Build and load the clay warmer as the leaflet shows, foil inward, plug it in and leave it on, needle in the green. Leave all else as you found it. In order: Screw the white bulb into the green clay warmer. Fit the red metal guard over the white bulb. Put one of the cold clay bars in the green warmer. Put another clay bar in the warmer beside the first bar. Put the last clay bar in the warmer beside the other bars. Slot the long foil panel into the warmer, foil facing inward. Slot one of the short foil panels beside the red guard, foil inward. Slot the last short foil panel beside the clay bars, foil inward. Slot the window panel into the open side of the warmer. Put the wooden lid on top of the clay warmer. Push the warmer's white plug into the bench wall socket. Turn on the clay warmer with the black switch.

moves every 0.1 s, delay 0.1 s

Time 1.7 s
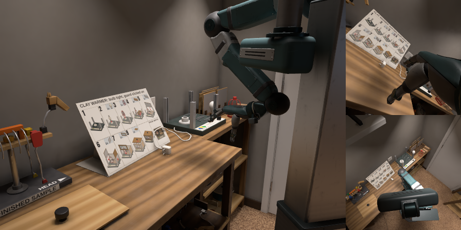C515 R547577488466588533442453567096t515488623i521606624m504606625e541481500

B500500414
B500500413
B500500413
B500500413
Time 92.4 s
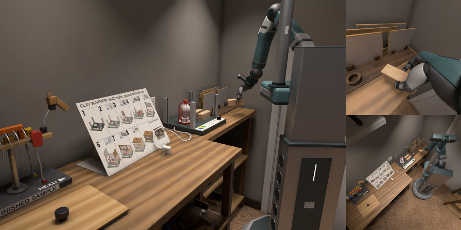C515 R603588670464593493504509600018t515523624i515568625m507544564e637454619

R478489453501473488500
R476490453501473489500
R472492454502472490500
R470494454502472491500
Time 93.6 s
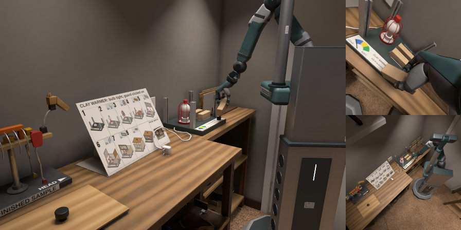C515 R566583619515599494413516546018t515524624i515568625m507544563e620448592

R448496513500495499500
R451495523500499500500
R454495527
R455494529500501501500
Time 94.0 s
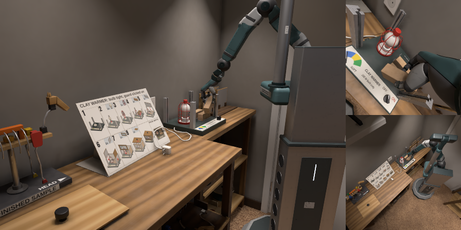C515 R545581627517598495411517543018t515524624i515568625m507544563e612455595

R455494529
R456495529500501501500
R459500527
R464506524
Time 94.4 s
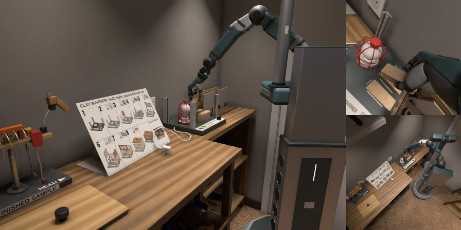C515 R527580639517598494412517544018t515524624i515568625m507544563e604465600

R476514517
R487520510
R495518504
R498512502500500501500
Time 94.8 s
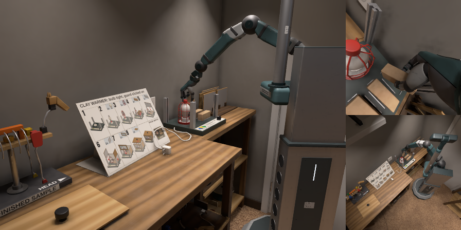C515 R520587644516599495412517544018t515524624i515568625m507544563e598474604

R499506501
hold
hold
hold
hold
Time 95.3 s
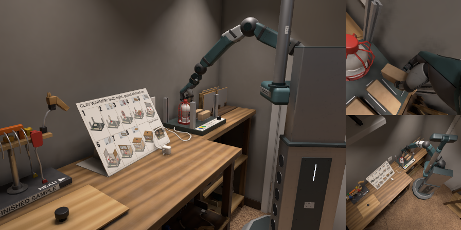C515 R519589644516599495412517544018t515524624i515568625m507544563e597476604

R501504500501501502500
R502509501501502504500
R503513502501502504500
R503514504501502503500
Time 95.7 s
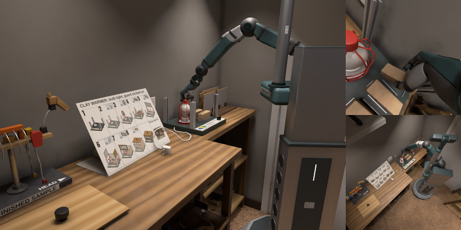C515 R520592645512599496412512546018t515524624i515568625m507544563e597477605

R503514505
R504513505
R504511505501500500500
R504511505
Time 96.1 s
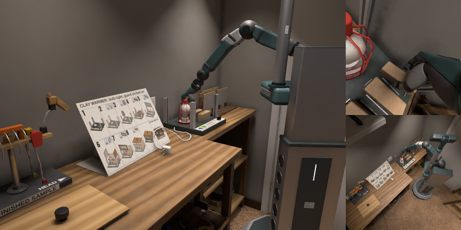C515 R521598647511599497413511547017t515524624i515568625m507544563e596480607

R503509504
R502506503
R501503501
Rt503515496i502485496m500501499
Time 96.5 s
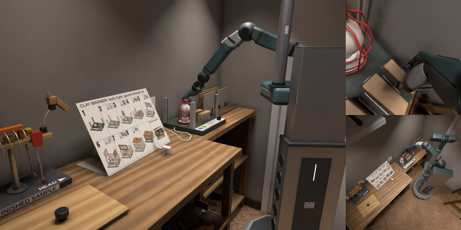C515 R522601648511599497413511548017t515523624i515568625m507544563e596482608

hold
hold
R501499501t501508499i501493499
Rt499500500i499500500m500499501
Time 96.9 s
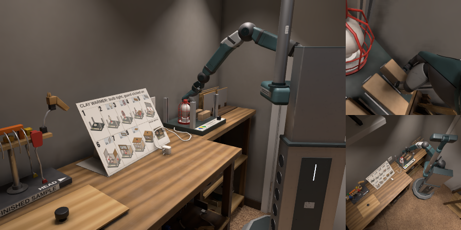C515 R522601648511599497413511548018t516523624i516568625m507545562e596482608

R501498500t499498500i500502500
Rt499496500i500504500
R500498500t500493500i501508500m500499503
R500497501t500493500i500507500m500500506
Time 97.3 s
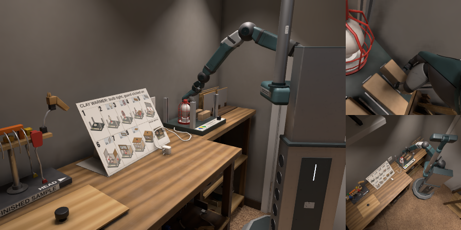C515 R522600648511599497413511548024t515519624i515573626m507544564e596481608

R500490501t500497500m500500506
R501482500m500500506
R503471499499501499500m500500505
R505463499497503498500m500500504
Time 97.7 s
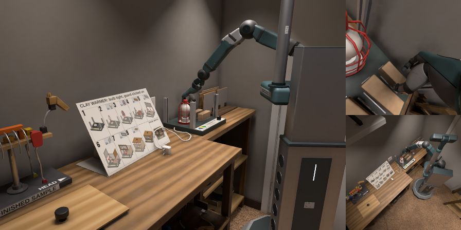C515 R522593648511599497413511548029t515516624i515577626m507544571e598476606

R508456498495506497500
R512453498493509496500
R515452498492511495500
R516452499491512495500
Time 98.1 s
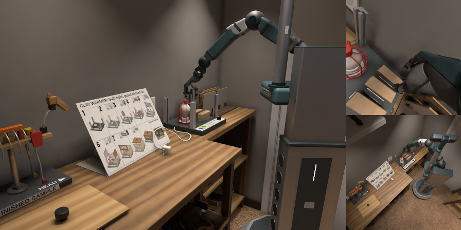C515 R527574646514598486420520556029t515516624i515577626m507544574e605465603

R519455501490517495500
R524459504489522496500m500500501
R527469508489525497500
R528478510489527497500
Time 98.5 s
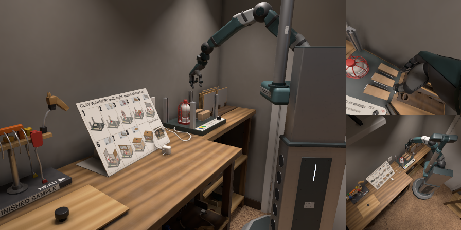C515 R536557647512594468440533573029t515516624i515577626m507544574e614456601

R528485511490528497500
R528488512491527498500
R522491509494521499500
R515494506496514499500
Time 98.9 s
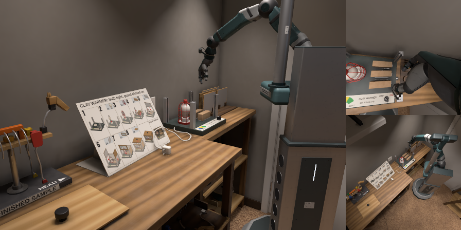C515 R546551651499589454471544585029t515516624i515577626m507544574e620452602

R508498503498507499500
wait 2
R500500501500500500500
Rt501500500
R500500500t516506501i500510500m499500505
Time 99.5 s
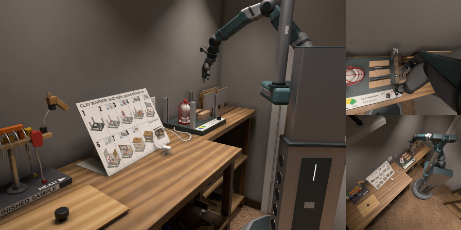C515 R548551651497588452477546586029t515516624i515577626m507544574e621452602

Rt541528493i503532495m498509529
Rt552550477i506553482m497551550
Rt537565461i510552474m498595531
Rt499566454i508530482m500595500
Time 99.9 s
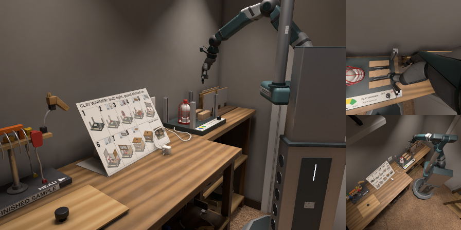C515 R548551651497588452477546586030t564549613i519619616m504569619e621452602

Rt486544468i506512490
Rt490518486i503506493m501522484
Rt497504497i501496502m500506495
Rt502498501i498474512m500484509
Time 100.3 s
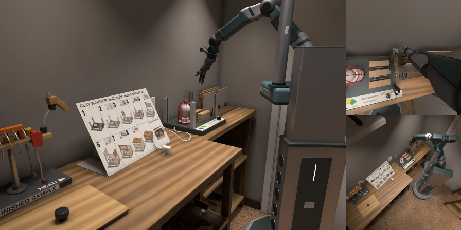C515 R548551651497588452477546586028t560602575i527641600m504649606e621452602

Rt503496503i497451510m500456514
Rt501497503i497451501m500442505
Rt504496502i499467492m500455495
hold
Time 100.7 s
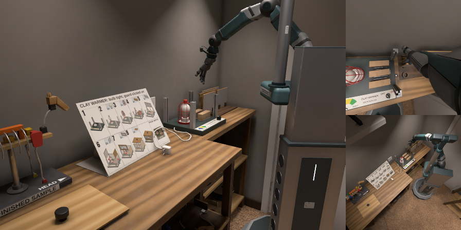C515 R548551651497588452477546586000t561599578i523589609m504598617e621452602

Rt503497501m500492496
hold
R502499501500501500500t500499501i499487493m500485492
R509499504498510500500t500500501
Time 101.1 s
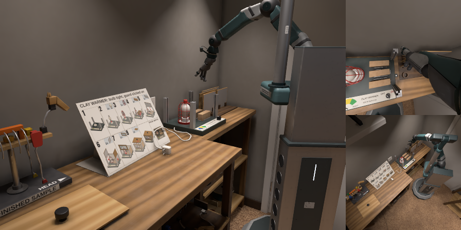C515 R548551651497588452477546586000t564596579i523580604m504584611e621451602

R518498509496520500500i499491495m501490494
R528496513494530500500i500497498m501496497
R534495516493537500500t498501500i500496497m500495496
R537495517493541500500t497501499i500495496m500494496
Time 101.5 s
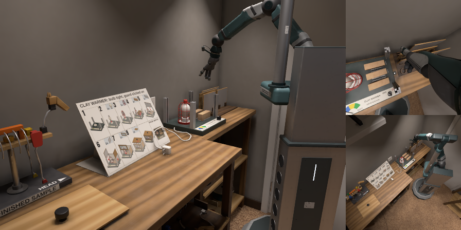C515 R556549655480584450506552585000t564596580i522568598m505570603e626449603

R537495517493541500500t501500500i500499499m500499500
R536495517493541499500t502499500
R536495517494540499500t502499500
R535496518495541499500
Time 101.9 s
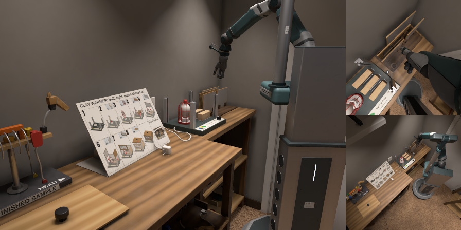C515 R570547663453580463552559562000t564596580i523566596m505568602e634445603

R534496518495541499500
R533497519495541499500
R532497521496541499500
R531497522497541499500
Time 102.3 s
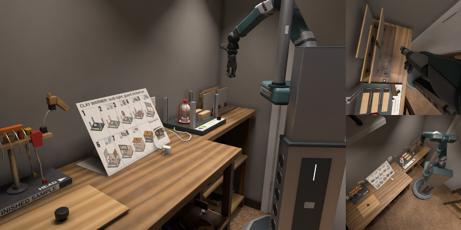C515 R584546671439579490577561518000t565596580i523566596m505568602e638444604

R528498522498540499500
R522499517498531499500
R514499512499521499500
R507499506499511500500
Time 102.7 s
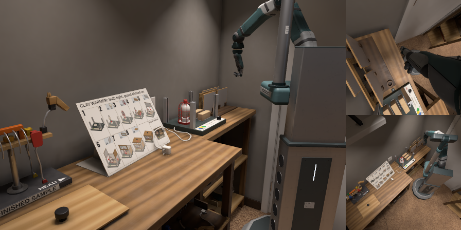C515 R594545681442580518576560477000t565596580i523566596m505568602e641445606

hold
R500500500500500500500
hold
hold
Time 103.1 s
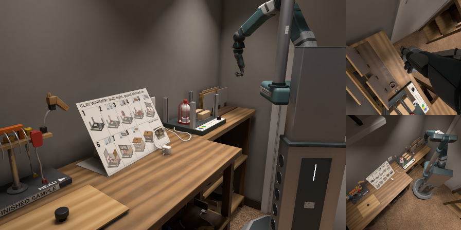C515 R595545682444580521575560472000t565596580i523566596m505568602e641445606

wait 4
Rt508485506
Rt506484508
Rt511480509
Rt515475507
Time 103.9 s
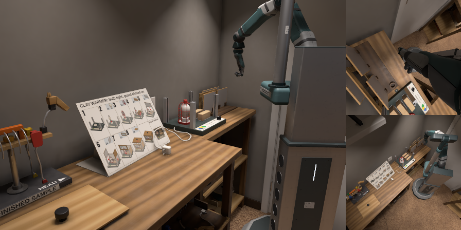C515 R595545682444580521575560472000t570583586i523566596m505568602e641445606

Rt516473506
Rt513473505
Rt511474502
Rt510476499
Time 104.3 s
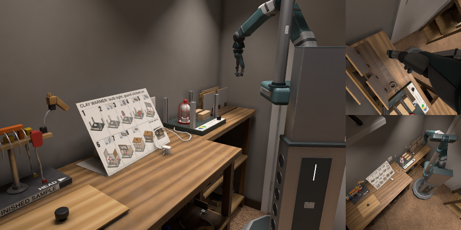C515 R595545682444580521575560472000t587553594i523566596m505568602e641445606

Rt508478498
Rt506478497
Rt503480498
Rt501486499
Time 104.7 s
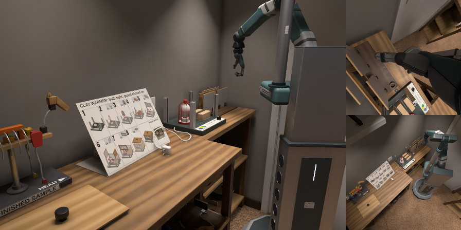C515 R595545682444580521575560472027t597525592i523566596m505568602e641445606

Rt499492501 B501500501
Rt497496502 B509500509
Rt497498503 B524501525
R499501501t497499503 B540501542
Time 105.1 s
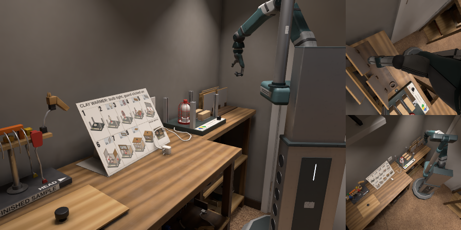C515 R593544682443580521575560473038t595514593i523566596m505568602e639445610

Rt497499503 B550502552
Rt497499503 B552503555
R499500499t497499503 B548502552
Rt493498505 B538501538
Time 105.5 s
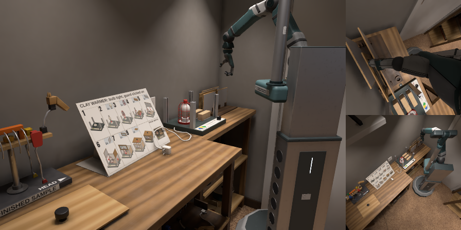C515 R574545691441580511578560485039t592513597i523566596m505568602e630445626

Rt480495514 B522501522
R502499499t474494516
R503498498t473495515
Rt471497512
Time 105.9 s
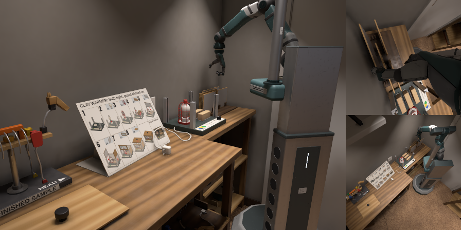C515 R566545694440580508579560489045t570507612i523566596m505568602e628445631

Rt470499509
Rt469500506
Rt469501503
Rt478501501
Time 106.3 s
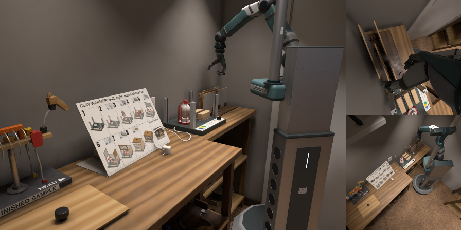C515 R567545694440580508579560489046t533506624i523566596m505568602e628445631

Rt487501500
hold
hold
Rt499511500
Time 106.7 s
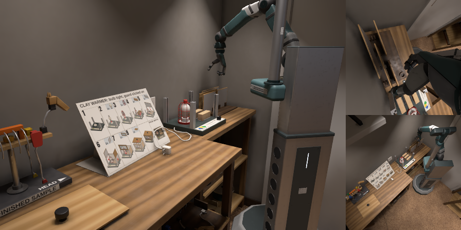C515 R567545694440580508579560489045t515507624i523566596m505568602e628445631

Rt500527500
Rt500532499
Rt502528498
hold
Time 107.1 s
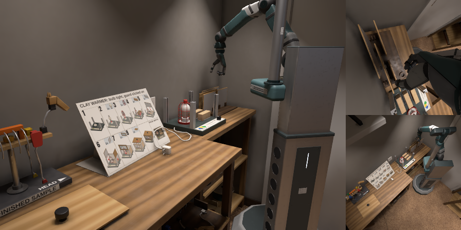C515 R567545694440580508579560489015t515537624i523566596m505568602e628445631

hold
Rt500503499
hold
hold
R501513506500501500500
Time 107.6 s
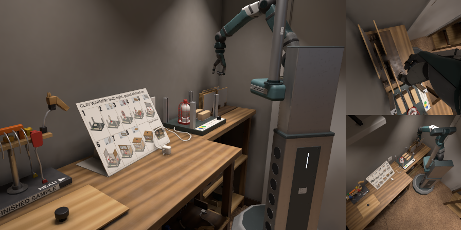C515 R567545694440580508579560489007t516545622i523566596m505568602e628445631

R502526515500503500500
R504530529500507500500
R505526542501511501500
R508516551501514501500
